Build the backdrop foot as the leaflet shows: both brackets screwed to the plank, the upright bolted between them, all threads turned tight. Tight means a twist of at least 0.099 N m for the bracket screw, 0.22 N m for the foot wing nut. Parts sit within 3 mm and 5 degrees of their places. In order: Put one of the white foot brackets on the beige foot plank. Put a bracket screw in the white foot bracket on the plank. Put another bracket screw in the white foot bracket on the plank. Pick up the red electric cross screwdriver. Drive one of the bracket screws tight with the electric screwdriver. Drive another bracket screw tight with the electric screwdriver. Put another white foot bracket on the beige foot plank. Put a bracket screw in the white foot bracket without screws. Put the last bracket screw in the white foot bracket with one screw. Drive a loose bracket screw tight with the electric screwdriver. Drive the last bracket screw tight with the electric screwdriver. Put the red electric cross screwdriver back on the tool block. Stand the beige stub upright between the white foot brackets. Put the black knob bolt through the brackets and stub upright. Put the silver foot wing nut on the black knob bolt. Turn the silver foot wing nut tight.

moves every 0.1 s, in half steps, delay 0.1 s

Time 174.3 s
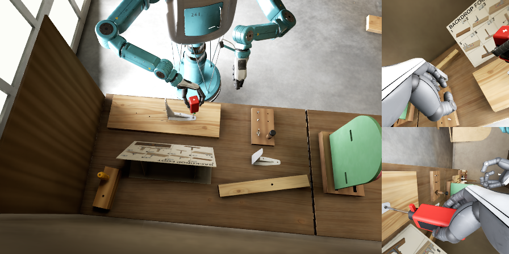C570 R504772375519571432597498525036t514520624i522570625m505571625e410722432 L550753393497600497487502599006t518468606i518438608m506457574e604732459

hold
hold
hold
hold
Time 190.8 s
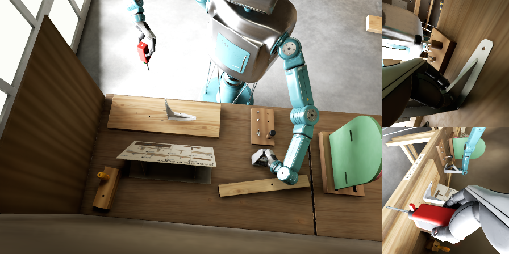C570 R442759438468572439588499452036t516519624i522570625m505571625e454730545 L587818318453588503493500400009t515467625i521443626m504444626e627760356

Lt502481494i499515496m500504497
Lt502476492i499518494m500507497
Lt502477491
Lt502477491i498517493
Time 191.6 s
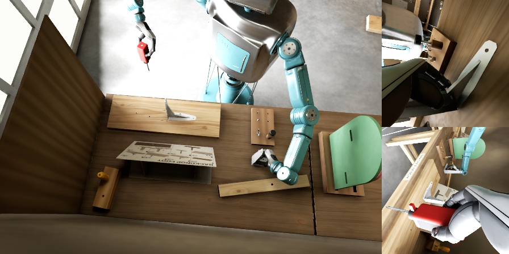C570 R442759438468572439588498452036t516519624i522570625m505571625e454730545 L587817318453588503493500400006t515467625i523447626m504445625e627760356

L500440500
L497438500500498500500
L484438499500490500500
L472440497500480500500t504477492e517478497
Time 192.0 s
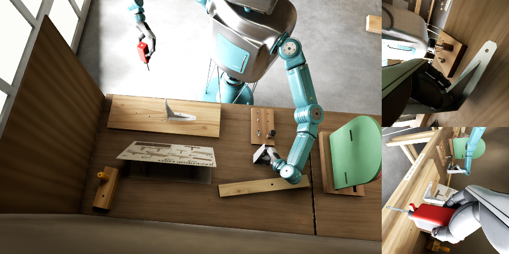C570 R442759438468572439588499452036t516519624i522570625m505571625e454730545 L587805318453588502495500400006t515466625i523447626m504444625e632756356

L456454496501472499500
L448470496501466499500
L442480496501462499500
L442482496501462499500
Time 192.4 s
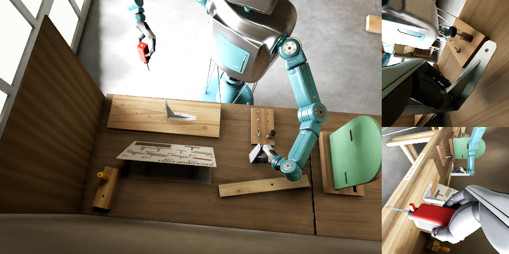C570 R442759438468572439588499452036t516519624i522570625m505571625e454730545 L578796317454589494513500401006t515466625i523447626m504444625e633754356

L441482495501462499500i497517493
L441482495501462499500
L442482496501462499500
L443484497501462499500i493516492
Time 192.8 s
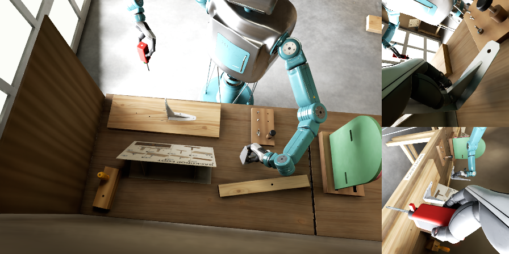C570 R442759438468572439588499452036t516519624i522570625m505571625e454730545 L566793316460590482541500409006t516467625i526448626m504444626e633755356

L443484500501464499500
L446486503499464499500
L449486509499462499500t505475491i492515493
L452488514500462500500
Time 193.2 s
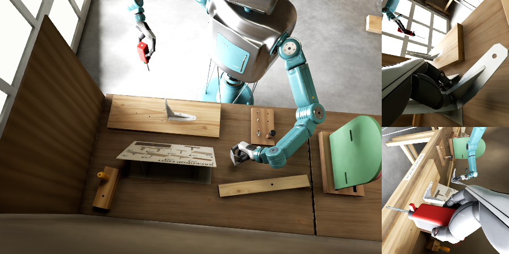C570 R442759438468572439588499452036t516519624i522570625m505571625e454730545 L554790315468591473564500423006t515468625i527451625m504444626e632755356

L455488520500462500500
L456490524500462500500t506475491i497516493m501506497e504494499
L461492528500462500500
L463492534500462500500
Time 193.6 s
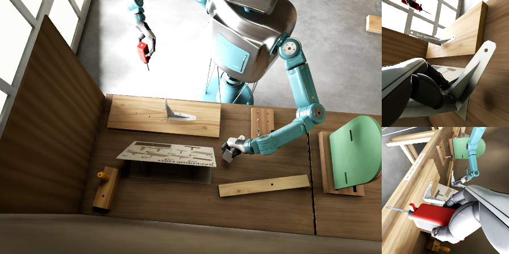C570 R442759438468572439588499452036t516519624i522570625m505571625e454730544 L544787319478591465583499445006t515467625i521447626m504446625e632755356

L468494541500462500500
L472496548499464499500m500503499
L475500557499464499500
L478500562499462501500
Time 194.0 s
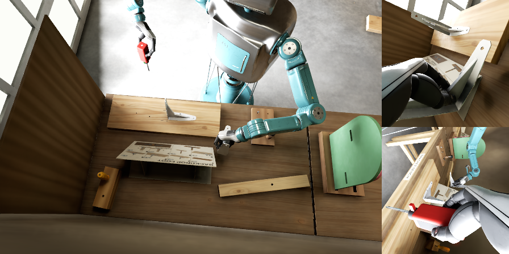C570 R442759438468572439588499452036t516519624i522570625m505571625e454730544 L537786327490591459595497470006t516467625i520446626m504446625e631755356

L482502569499462501500
L483502574497462500500
L485504575497462500500
L486504576499462501500t503476490
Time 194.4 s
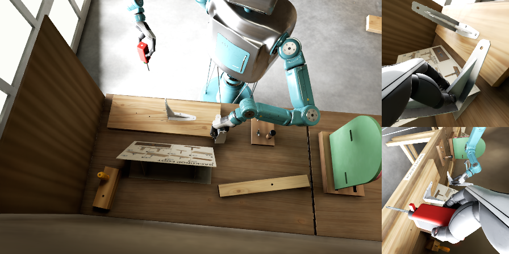C570 R442759438468572439588499452036t516519624i522570625m505571625e454730544 L534787342502590456600497497006t516467625i520446626m504446625e626759355

L486504576499462501500
L486504576497462500500
L486504576496462499500
L485502575497464500500e400524519
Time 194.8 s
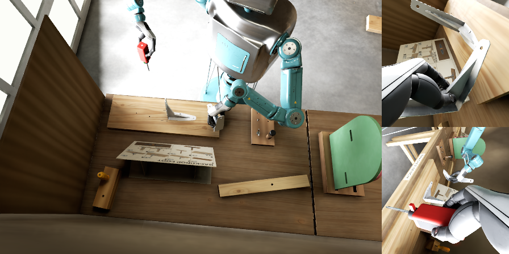C570 R442759438468572439588499452036t516519624i522570625m505571625e454730544 L531788360515589457596498529006t516466625i520446626m504445625e606769357

L488502567497468500500t504477492e412484503
L489502557497474500500e422414476
L490502550499476499500e422368468
L493502547500476500500e416364485
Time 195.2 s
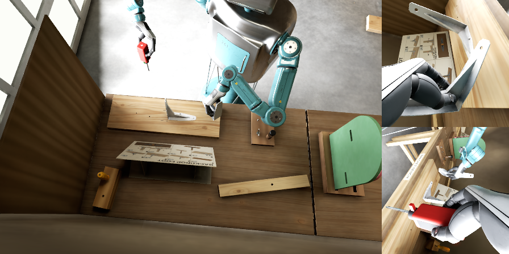C570 R442759438467572439588499452036t516519624i522570625m505571625e454730545 L529789373523588459588499547006t516466625i520446626m504445625e592762356

L493502547500474500500e414384507
L496502533500480500500e441430514
Le477472509
hold
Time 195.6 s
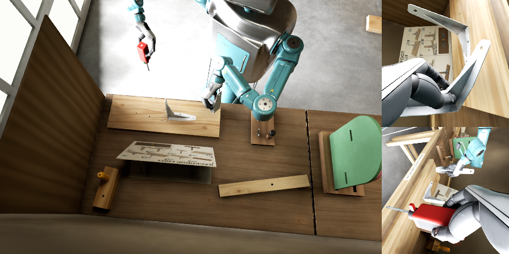C570 R442759438468572439588499452036t516519624i522570625m505571625e454730545 L527789382530587462579500561006t516466625i520446626m504445625e575739356

hold
hold
B500496502
B500489506
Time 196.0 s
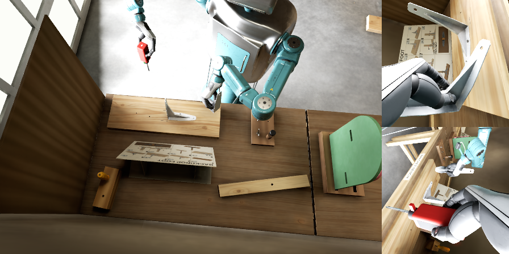C570 R442759438468572439588498452036t516519624i522570625m505571625e454730545 L527789382530588462579500562006t516466625i520446626m504445625e575738356

Lt503477491i499519491 B501480510
B501472515
B502464519
B502456523
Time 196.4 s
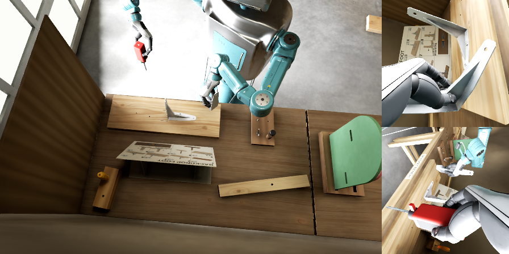C570 R437759439469572438589499454036t516519624i522570625m505571625e446730546 L524789385531588463577500564006t516467625i525448626m504444626e572738361

Li494517491 B503449527
B503444530
B504440532
Lt506476492i499516493 B504437534
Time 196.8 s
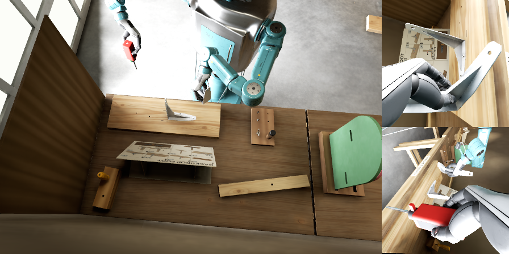C570 R422759441474572436592499462036t516519624i522570625m505571625e422730548 L514789394534588466571500570006t514467625i521448625m504444626e564738374

B504434535
B504432536
Lt506476491i503516493m500502499 B505432536
B505434535
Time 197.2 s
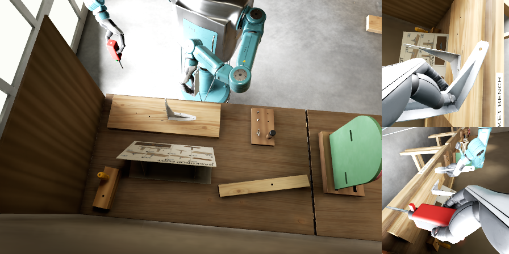C570 R403759441482572433596499472036t516519624i522570625m505571625e391730548 L499789405537588470563500577006t515466625i516446626m504446625e551738391

B504436534
Lt504477491i503518493 B504439533
B503443530
B503449527
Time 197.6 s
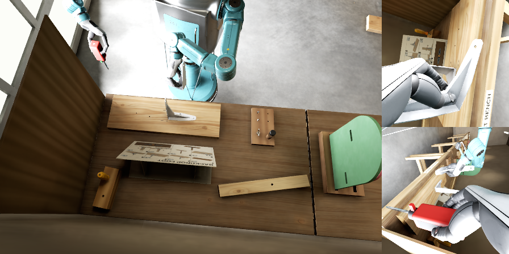C570 R381759439490572431599498484036t516519624i522570625m505571625e354730543 L481789415541588474554500584005t516465625i516445626m504446625e533738408

Lt502479492i504520492 B502456524
B502463520
B502470516
B501478512
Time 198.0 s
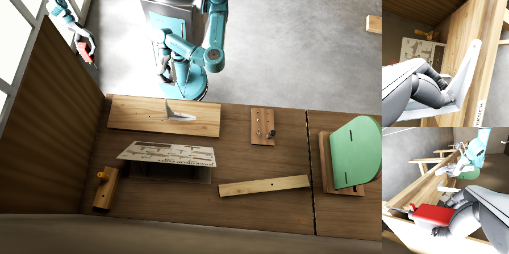C570 R369759437495572431600498491036t516519624i522570625m505571625e336730539 L470789419542588477548500588005t516465625i516445626m504446625e523738415

B500487507
R504496501 Lt501479492i503521491
hold
hold
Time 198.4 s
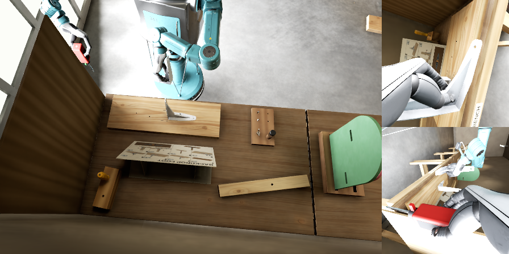C570 R365759436496572431600498493036t516519624i522570625m505571625e333730538 L467789420543588478546500589005t516465625i517445626m504445625e521738417

hold
Li496518492m501507497
hold
hold
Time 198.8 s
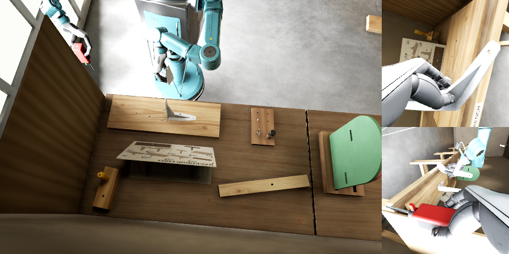C570 R366759436496572431600498492036t516519624i522570625m505571625e333730538 L467789420543588478546500589006t514466625i523448626m504443626e521738417

L496502487500496500500e494486500
L490506473499492501500e493474499
L484510456497488503500e486464500
L481514448497484503500e479460502
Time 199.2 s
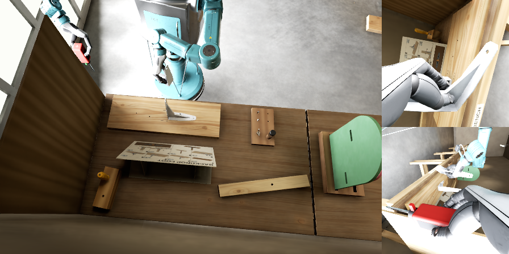C570 R366759436496572431600499492036t516519624i522570625m505571625e333730538 L466790418543588479543500590006t513466625i519447626m505443626e520735417

L479514439497482503500t505478492m500506498e475468503
L477514435497482503500e475490503
L477514432497480503500e475508503
L477516432497480503500e475516503
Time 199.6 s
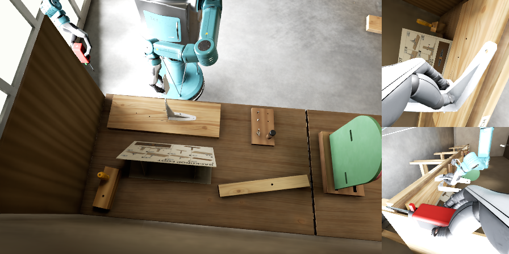C570 R366759436496572431600499492036t516519624i522570625m505571625e333730538 L461794403545588484529503596006t514466625i519447626m505444626e514730417

L476516434496482504500e470516504
L476516436494482503500
L479514439496484501500
L480514444497484503500
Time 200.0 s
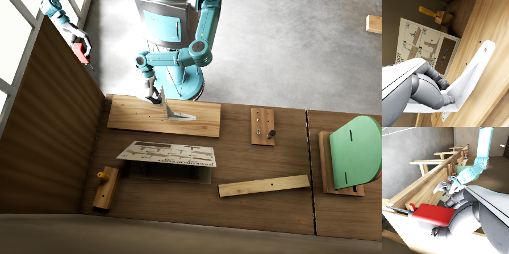C570 R366759436496572431600499492036t516519624i522570625m505571625e333730538 L457797391545588488516505598006t514466625i519447626m505444626e509733418

L483512452497486503500
L486510460497488503500
L489506472496492501500
L493504482497496500500
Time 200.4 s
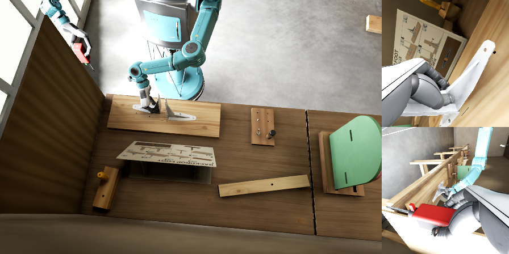C570 R366759436496572431600499492036t516519624i522570625m505571625e333730538 L453800380545589492505507600006t514466625i519447626m505444626e502737420

L497502492
L500500497499500501500
hold
hold
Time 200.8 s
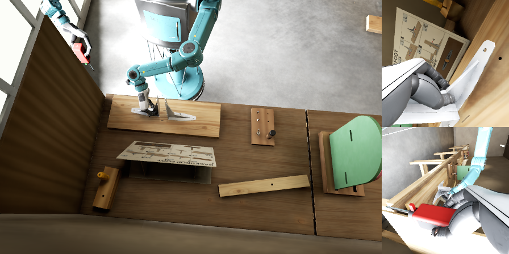C570 R366759436496572431600499492036t516519624i522570625m505571625e333730538 L452800377545589491503508600006t514466625i519447626m505444626e500738421

L499506501497502497500t505478492i500519491
L500514503494502494500
L500520503491502492500
L500522503491502492500
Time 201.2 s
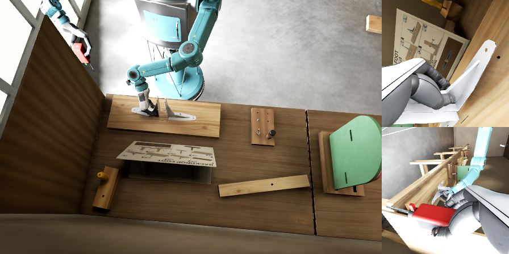C570 R366759436496572431600499492036t516519624i522570625m505571625e333730538 L452802378547587488505511599006t515466625i522447626m505444626e498740421

L501522501
L501518501
L501514501
Rt502533489i498478493m501489496 L501510501
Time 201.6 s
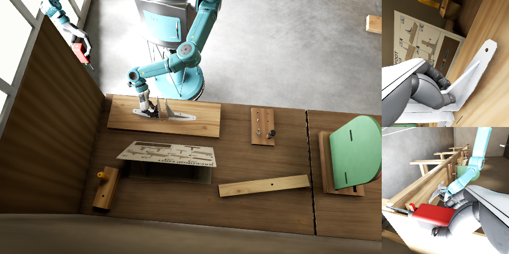C570 R366759436496572431600499492036t516519624i522570625m505571625e333730538 L452806378550586485506514599006t515467625i522447626m505444626e497742422

hold
hold
Lt505478492m499506497
hold
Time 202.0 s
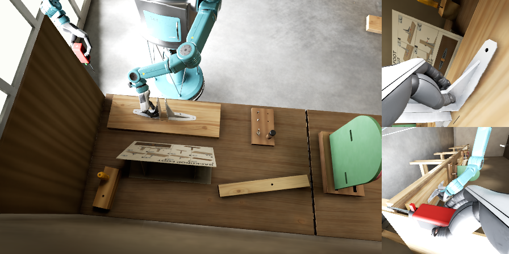C570 R366759436496572431600499492036t516520624i520570625m505571625e333730538 L452808378550586485506514599006t515467625i522447626m505444626e497743422

hold
L500494500501500504500
L501492501503502508500
L501496501
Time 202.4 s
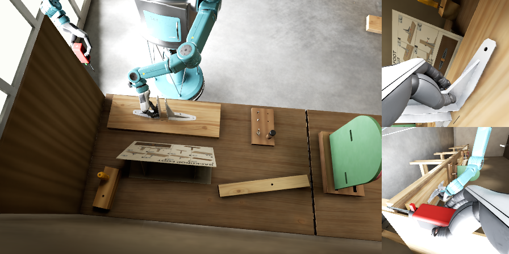C570 R366759436496572431600498492036t516520624i520570625m505571625e333730538 L452807378549586486506513599006t516467625i522448626m503444626e498742422

L501502499
L499504499
L499504501
hold
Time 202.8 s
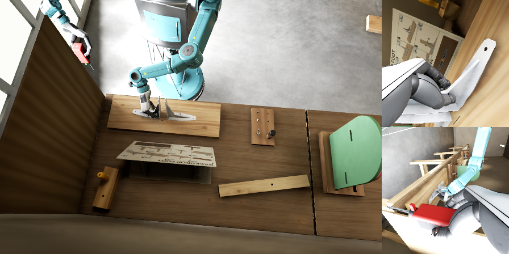C570 R366759436496572431600498492036t516520624i520570625m505571625e333730538 L452807378546588486506513599006t516467625i522448626m503444626e500742421

hold
L500500500
hold
hold
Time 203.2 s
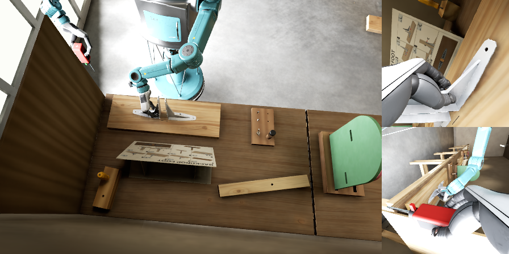C570 R366759436496572431600499492036t516520624i520570625m505571625e333730538 L452808378546588486506513599006t516467625i522448626m503444626e499742421

L500496500
L500494500501500499500
L501496499501496493500
L501500499503494489500
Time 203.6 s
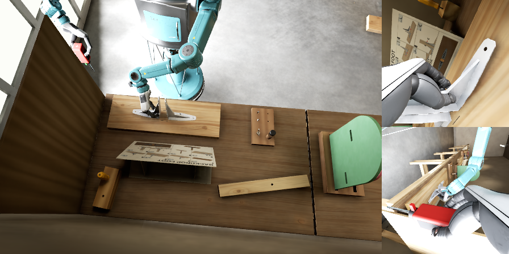C570 R366759436496572431600499492036t516520624i520570625m505571625e333730538 L452807378547587486506512599006t516467625i522448626m503444626e499742421

L501502499
Rt501533490
hold
hold
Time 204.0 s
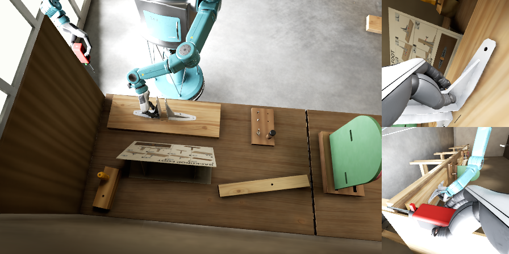C570 R366759436496572431600499492036t516520624i520570625m505571625e333730538 L453807378551585489504510599006t516467625i522448626m503444626e496743423

hold
L500500500501500499500
L501502499
L500504500501500499500
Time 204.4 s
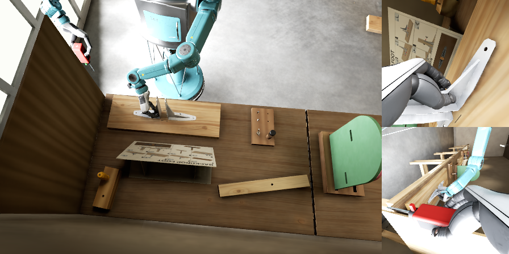C570 R366759436496572431600499492036t516519624i520570625m505571625e333730538 L453807377552585489504510599006t516467625i522448626m503444626e496743423

L501504501
L500504503
L500504500
hold
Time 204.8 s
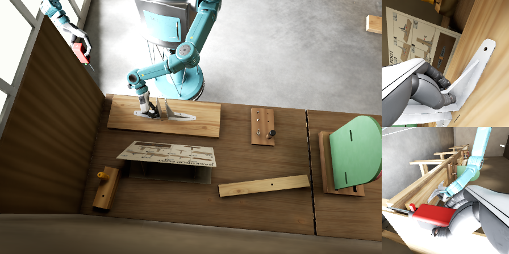C570 R366759436496572431600499492036t516519624i520570625m505571625e333730538 L453808377552585490504510599006t516467625i522448626m503444626e496743423

hold
Lt502489497i498509496m501502499
Lt501500500i500500501m500500501
Lt500501500i500499500m500499500
Lt500501500i501499500m499498500
Lt500502500i501496500m500498499
